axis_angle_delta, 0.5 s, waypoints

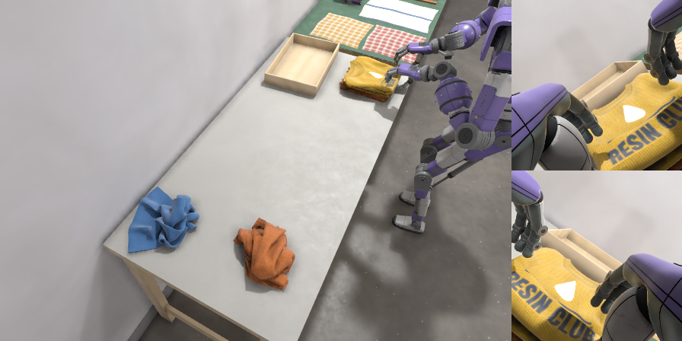R 350 -90 107, 37 11 -92, 92 13 38, 43, tips 15 18 124, 21 76 125, 4 76 125, -12 77 122. L 352 47 105, 36 -12 -93, -91 18 -37, 44, tips 15 -17 124, 21 -76 125, 4 -76 125, -13 -77 122. Base. Camera 337 1474 1091, 28 -56 -78, -90 -44 0

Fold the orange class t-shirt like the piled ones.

right position: 0.0 0.0 1.4; rotation: -0.39 0.90 -0.20 1.4; thumb: 0.0 -0.1 0.0; ring: 0.0 0.0 0.0
left position: 0.0 0.1 2.1; rotation: 0.13 0.95 0.27 1.9; gripper: 4.4; thumb: 0.0 0.0 0.0; index: 0.0 0.0 0.0; ring: 0.0 0.0 0.0
